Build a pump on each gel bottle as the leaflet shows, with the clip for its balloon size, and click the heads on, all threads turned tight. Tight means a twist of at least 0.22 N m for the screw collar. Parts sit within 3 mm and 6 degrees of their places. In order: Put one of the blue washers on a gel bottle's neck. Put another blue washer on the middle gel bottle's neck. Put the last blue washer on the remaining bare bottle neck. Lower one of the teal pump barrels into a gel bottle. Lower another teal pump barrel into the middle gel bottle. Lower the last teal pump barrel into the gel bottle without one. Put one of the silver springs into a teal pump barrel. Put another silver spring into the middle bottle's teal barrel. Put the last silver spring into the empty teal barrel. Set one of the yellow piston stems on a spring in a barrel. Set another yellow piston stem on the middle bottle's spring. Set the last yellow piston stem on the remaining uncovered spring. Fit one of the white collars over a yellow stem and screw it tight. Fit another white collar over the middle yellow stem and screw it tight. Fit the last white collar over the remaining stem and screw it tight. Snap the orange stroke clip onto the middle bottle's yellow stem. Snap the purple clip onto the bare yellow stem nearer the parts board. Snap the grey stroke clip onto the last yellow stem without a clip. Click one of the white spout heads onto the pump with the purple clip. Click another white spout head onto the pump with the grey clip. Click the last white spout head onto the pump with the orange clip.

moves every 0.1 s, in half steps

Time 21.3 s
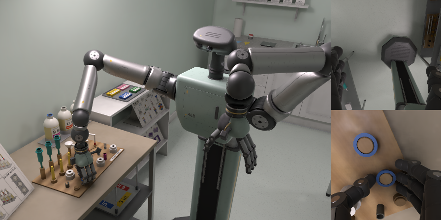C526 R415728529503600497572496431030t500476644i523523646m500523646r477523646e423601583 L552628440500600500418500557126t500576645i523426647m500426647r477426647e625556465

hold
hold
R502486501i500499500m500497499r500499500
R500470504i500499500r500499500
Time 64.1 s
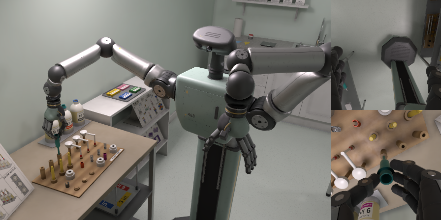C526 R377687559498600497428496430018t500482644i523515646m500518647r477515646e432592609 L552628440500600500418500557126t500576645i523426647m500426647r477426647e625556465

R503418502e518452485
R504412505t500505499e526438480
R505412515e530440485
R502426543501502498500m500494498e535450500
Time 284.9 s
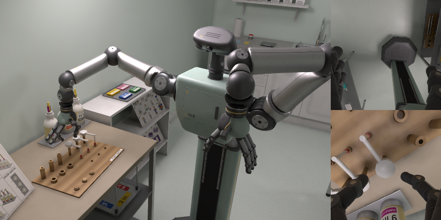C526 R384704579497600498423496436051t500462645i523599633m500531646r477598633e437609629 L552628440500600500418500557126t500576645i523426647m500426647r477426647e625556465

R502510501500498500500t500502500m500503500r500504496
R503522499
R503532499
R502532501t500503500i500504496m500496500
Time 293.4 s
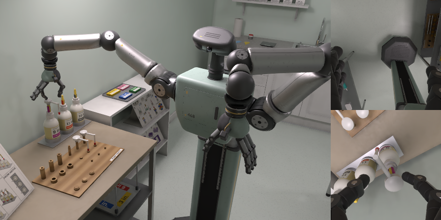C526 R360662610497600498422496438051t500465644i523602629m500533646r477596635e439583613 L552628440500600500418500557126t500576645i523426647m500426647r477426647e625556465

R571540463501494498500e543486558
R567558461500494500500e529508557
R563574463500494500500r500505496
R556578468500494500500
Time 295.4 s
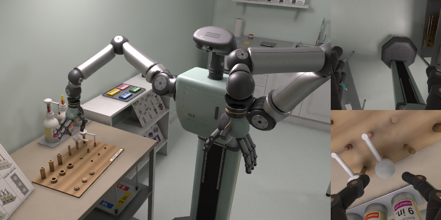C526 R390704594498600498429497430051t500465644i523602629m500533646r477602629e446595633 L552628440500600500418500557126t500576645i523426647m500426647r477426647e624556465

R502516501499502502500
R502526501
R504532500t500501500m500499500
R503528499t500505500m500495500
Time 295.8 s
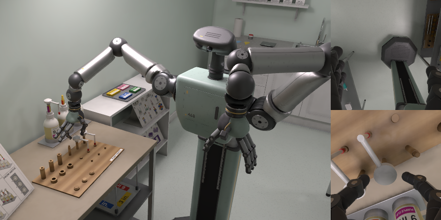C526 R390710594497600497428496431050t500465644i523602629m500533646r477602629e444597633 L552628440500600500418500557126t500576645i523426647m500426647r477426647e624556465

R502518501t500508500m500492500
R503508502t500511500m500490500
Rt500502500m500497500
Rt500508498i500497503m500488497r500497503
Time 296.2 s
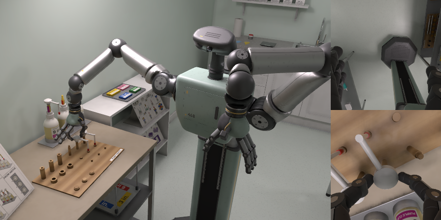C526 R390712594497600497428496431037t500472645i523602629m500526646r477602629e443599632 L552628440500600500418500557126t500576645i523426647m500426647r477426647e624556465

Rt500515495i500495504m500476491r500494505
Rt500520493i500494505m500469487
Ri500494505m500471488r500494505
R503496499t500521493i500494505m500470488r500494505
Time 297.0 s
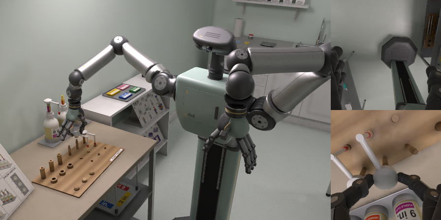C526 R390704595497600497428496431033t500473644i523587640m500524646r477589639e446595633 L552628440500600500418500557126t500576645i523426647m500426647r477426647e624556465

R523424532i500493504r500495503
R531424553501502498500i500493504r500495503
R532432572i500494503r500496502
R526440582
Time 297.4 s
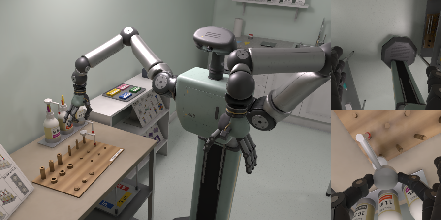C526 R396689607497600498427497431032t500473644i523580644m500524646r477583643e457584637 L552628440500600500418500557126t500576645i523426647m500426647r477426647e625556465

R513446589500502500500
R503450590r500497501
R491452590
R481454588500502500500i500499500r500497501e508478486
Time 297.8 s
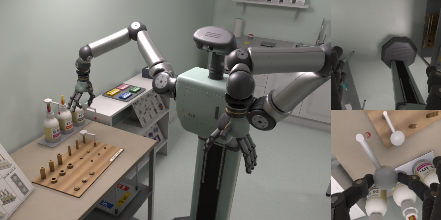C526 R395678627497600497427496432032t500473644i523578645m500524646r477580644e467577639 L552628440500600500418500557126t500576645i523426647m500426647r477426647e624556465

R471454589r500497501
R463454587500502500500
R458456580
R452458578501502498500
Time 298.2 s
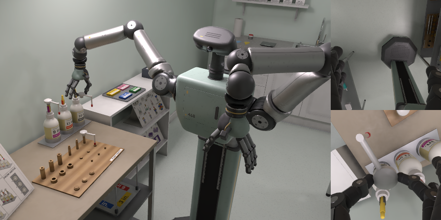C526 R386668646498600497426496433032t500473644i523577645m500524646r477578645e463575634 L552628440500600500418500557126t500576645i523426647m500426647r477426647e624556465

R449458575
R448456574502502501500
R453458568
R460462560501502503500
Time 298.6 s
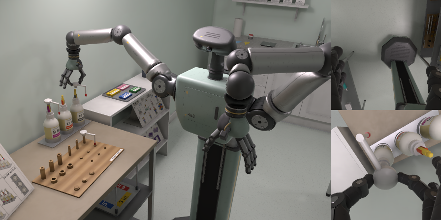C526 R374659661498600497425497434032t500473644i523578645m500524646r477578645e449580625 L552628440500600500418500557126t500576645i523426647m500426647r477426647e624556465

R474470545
R487482530
R496490514
hold
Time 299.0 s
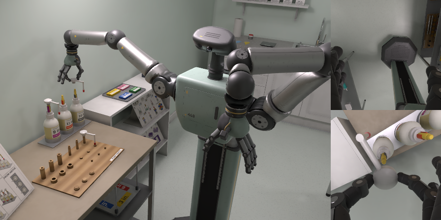C526 R371656666497600497425496434032t500473644i523578645m500524646r477578645e443585622 L552628440500600500418500557126t500576645i523426647m500426647r477426647e625556465

hold
hold
hold
hold
R504508500501500498500
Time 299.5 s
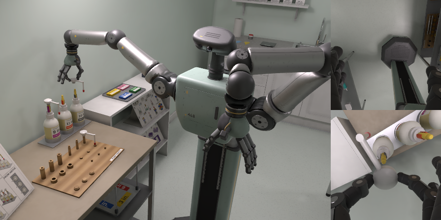C526 R371656666497600498425496434032t500473644i523578645m500524646r477578645e443585622 L552628440500600500418500557126t500576645i523426647m500426647r477426647e624556465

R505520499
R505532499498498499500
R505536499
R505532499500498500500
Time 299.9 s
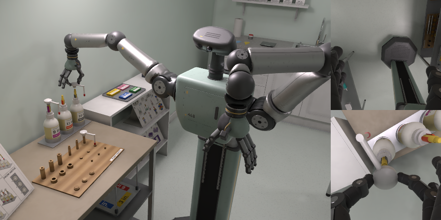C526 R372664666499600497426497433032t500473644i523578645m500524646r477578645e443587624 L552628440500600500418500557126t500576645i523426647m500426647r477426647e624556465

R503520499
R503514499
R504512500
hold
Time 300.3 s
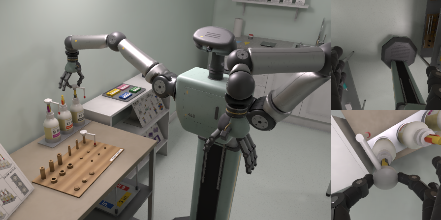C526 R372666666498600498426497433032t500473644i523578645m500524645r477578645e443588625 L552628439500600500418500557126t500576645i523426647m500426647r477426647e624556465

hold
hold
R503512499
R503520499
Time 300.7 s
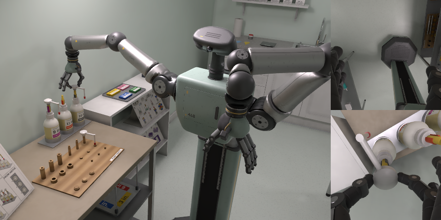C526 R372667666498600498426497433032t500473644i523578645m500524645r477578645e443589625 L552628440500600500418500557126t500576645i523426647m500426647r477426647e624556465

R503524499
R503524499
R503524499
R502516501
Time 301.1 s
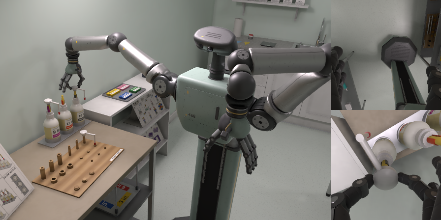C526 R372669666498600498426497433032t500474644i523578645m500524645r477578645e443590626 L552628439500600500418500557126t500576645i523426647m500426647r477426647e624556465

R502508501
R502502501
R502500501
hold
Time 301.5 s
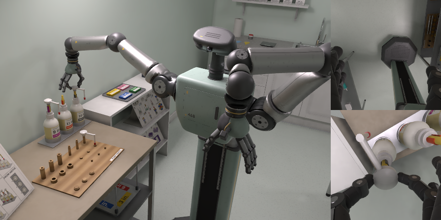C526 R372669666498600497426497433032t500474644i523578645m500524645r477578645e443590626 L552628440500600500418500557126t500576645i523426647m500426647r477426647e624556465

hold
hold
R500500500
R496498502
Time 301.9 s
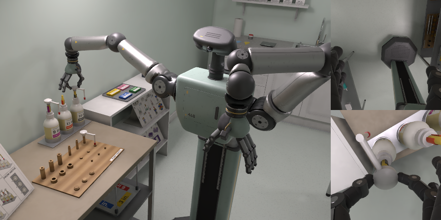C526 R371669666498600497426497433032t500474644i523578645m500524646r477578645e443590626 L552628440500600500418500557126t500576645i523426647m500426647r477426647e624556465

hold
R502502501
R507502500
R511502497t500515495m500477492
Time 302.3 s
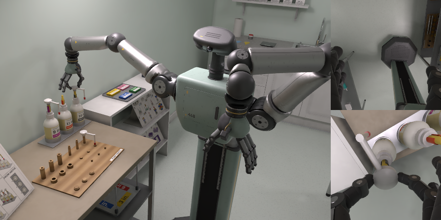C526 R372669666498600497426497433032t500474644i523578645m500524645r477578645e443590625 L552628440500600500418500557126t500576645i523426647m500426647r477426647e624556465

Rt500505499m500492498
Rt500499500m500500501
Rm500501500
Rt500499500
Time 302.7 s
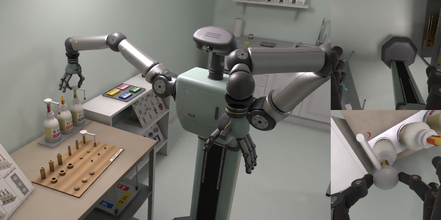C526 R372669666498600497426497433036t500472644i523578645m500526646r477578645e443589626 L552628440500600500418500557126t500576645i523426647m500426647r477426647e624556465

R504500500t500499500
Rt500497500i500502499m500502500r500502499
Rt500493500i500509495m500506500r500509495
Rt500493501i500514493m500507501r500517491
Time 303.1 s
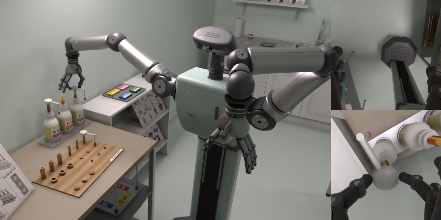C526 R372669666498600497426497433044t500468644i523582642m500530646r477583642e444589626 L552628440500600500418500557126t500576645i523426647m500426647r477426647e624556465

Rt500496501i500518489m500505501r500516490
R503496499i500514491r500512492
R503486499i500510492r500509493
R504472500501500503500i500506495r500507495
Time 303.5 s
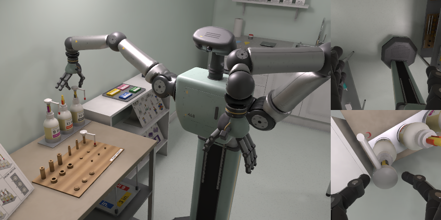C526 R372667666498600497426497433050t500465645i523599632m500533647r477599632e444589626 L552628440500600500418500557126t500576645i523426647m500426647r477426647e624556465

R506458497i500504497r500505496
R513452486t500499500m500501500r500502498
R528460463i500501499
R545472438e558438511
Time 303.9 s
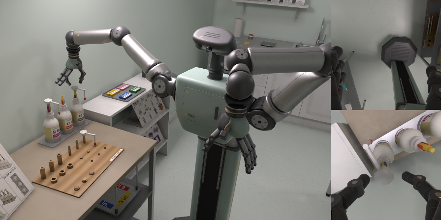C526 R376659660497600498426496433051t500465645i523602630m500534647r477600632e448581625 L552628440500600500418500557126t500576645i523426647m500426647r477426647e624556465

R558494425500502500500r500503497e573444526
R564516422
R561536424
R554552427i500503498
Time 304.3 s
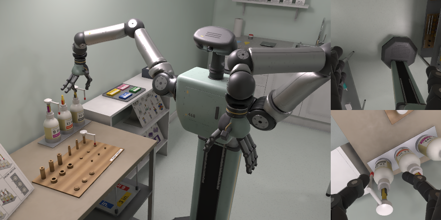C526 R389664643497600498425496434051t500465645i523599632m500534647r477600631e464573633 L552628440500600500418500557126t500576645i523426647m500426647r477426647e624556465

R545564427498502499500
R539570430i500503497
R532574430
R523576433
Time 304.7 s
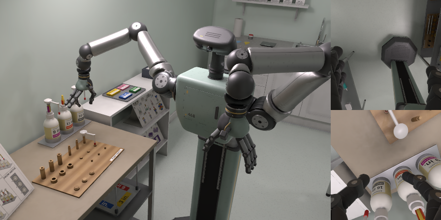C526 R396681627497600498424497435051t500465645i523602629m500534647r477600631e468578640 L552628440500600500418500557126t500576645i523426647m500426647r477426647e624556465

R516580433500502500500
R507580437
R499576442
R496566447
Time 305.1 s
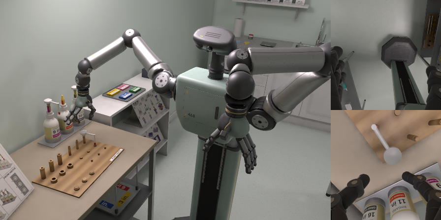C526 R397698614498600498424497435051t500465645i523602629m500534647r477600631e460587641 L552628440500600500418500557126t500576645i523426647m500426647r477426647e624556465

R497544461
R500524477
R502510489
hold
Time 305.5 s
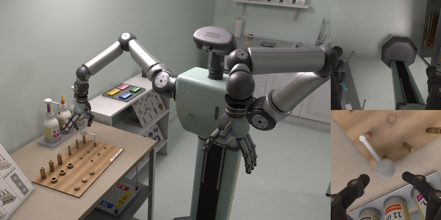C526 R396704609498600498424497435051t500465645i523602629m500534647r477600631e455592640 L552628440500600500418500557126t500576645i523426647m500426647r477426647e625556465

R502498501
hold
hold
R502506501
R503516499497502501500
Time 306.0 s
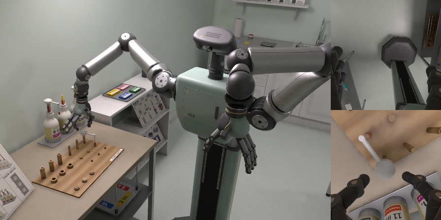C526 R396705609497600498424497435051t500465645i523603629m500534647r477600631e454592640 L552628440500600500418500557126t500576645i523426647m500426647r477426647e624556465

R503526499
R502532501500500500500t500502500m500498500r500502498
R502528501t500505500m500494500
R502518501t500509500m500491500
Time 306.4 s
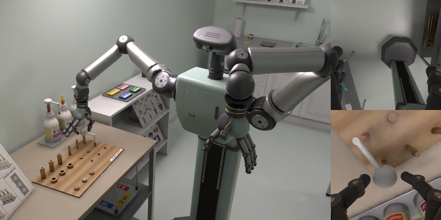C526 R396712609498600497423497436046t500467645i523603629m500531647r477600632e452596640 L552628440500600500418500557126t500576645i523426647m500426647r477426647e624556465

R503506502t500511500m500489500
R504500500t500503500m500495499
Rt500509497i500496503m500485495r500501499
Rt500516494i500494505m500474489r500498502
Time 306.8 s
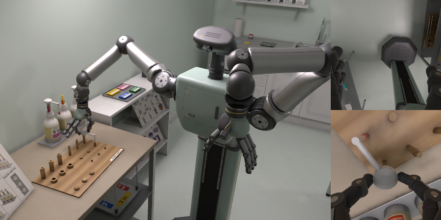C526 R396712609497600497423496436035t500472645i523600631m500525646r477599633e452596640 L552628440500600500418500557126t500576645i523426647m500426647r477426647e624556465

Rt500522492i500494505m500469486r500495504
Rt500521493i500494505m500470488r500494505
R503494499t500521493i500494505m500469488r500494504
R503484499i500493505r500495504
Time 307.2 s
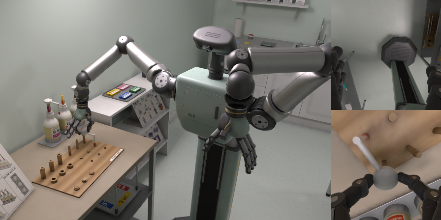C526 R396712609498600497423496436033t500473644i523593637m500524646r477591639e452596640 L552628440500600500418500557126t500576645i523426647m500426647r477426647e624556465

R503470502i500493504m500469487
R504452509i500493504
R507436520i500493504
R510430543500502500500i500493504r500499500
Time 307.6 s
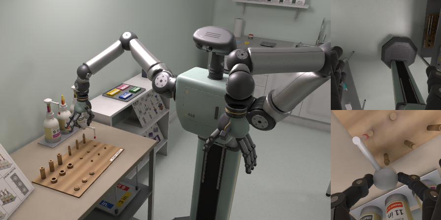C526 R396701612497600497423496436033t500473644i523585642m500524646r477589640e456591641 L552628440500600500418500557126t500576645i523426647m500426647r477426647e624556465

R507428567i500493504
R497428580500502500500r500498501
R484428579i500497501r500495503
R469428568500502500500
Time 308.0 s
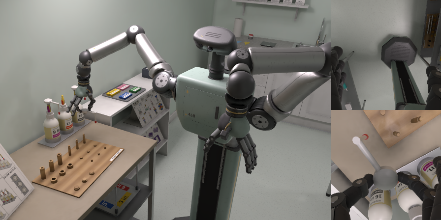C526 R394685629497600497423496437033t500473644i523579645m500524646r477586642e465583642 L552628440500600500418500557126t500576645i523426647m500426647r477426647e624556465

R455426557500504500500
R440426546
R434428533
R428430525501502498500e438488431
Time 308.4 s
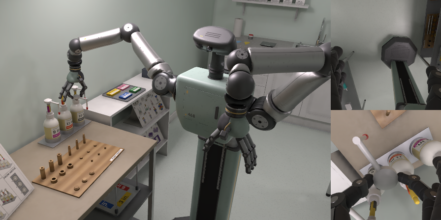C526 R380669638497600497421496438033t500473644i523578645m500524646r477583643e459579634 L552628440500600500418500557126t500576645i523426647m500426647r477426647e624556465

R423436517
R424444511502502501500
R428452511
R448468509499502502500
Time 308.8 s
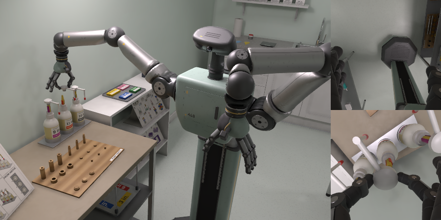C526 R363658640498600498421497439033t500473644i523578645m500524646r477583643e443581616 L552628439500600500418500557126t500576645i523426647m500426647r477426647e624556465

R472482509
R489488507
hold
R504498500502500501500
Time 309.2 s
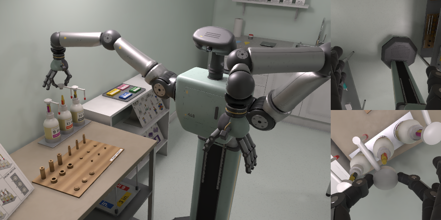C526 R360656641497600497420496440033t500473644i523578645m500524646r477583643e438584612 L552628440500600500418500557126t500576645i523426647m500426647r477426647e625556465

hold
hold
R503508499
R504522500498498499500
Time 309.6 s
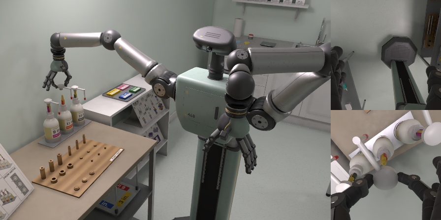C526 R360658641497600498420497440033t500473644i523578645m500524646r477583643e438584612 L552628440500600500418500557126t500576645i523426647m500426647r477426647e625556465

R505532499
R505536499
R504530498
R504522498500498500500
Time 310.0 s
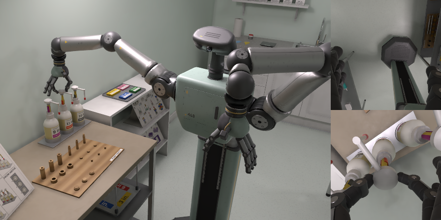C526 R361666640498600497421497439033t500473644i523578645m500524646r477583643e438586615 L552628440500600500418500557126t500576645i523426647m500426647r477426647e625556465

R505514499
R504510500
R503508502
hold
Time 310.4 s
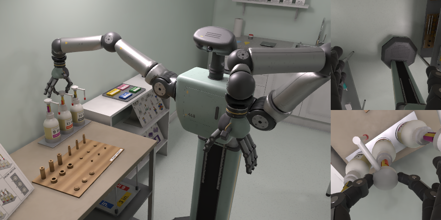C526 R361667640498600497421497438033t500473644i523578645m500524646r477583643e438587616 L552628439500600500418500557126t500576645i523426647m500426647r477426647e625556465

hold
R502512501
R504520500
R504522500
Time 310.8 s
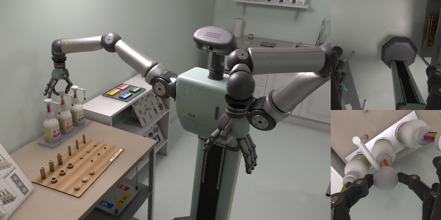C526 R361668640497600497421496438033t500473644i523578645m500524646r477583643e438588617 L552628439500600500418500557126t500576645i523426647m500426647r477426647e624556465

R504526500
hold
hold
R502510501
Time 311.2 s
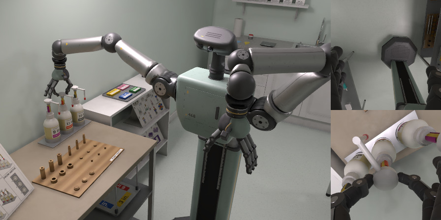C526 R361669640497600498421496438033t500473644i523578645m500524646r477583643e438588617 L552628439500600500418500557126t500576645i523426647m500426647r477426647e624556465

R503502502
R503502502
hold
hold
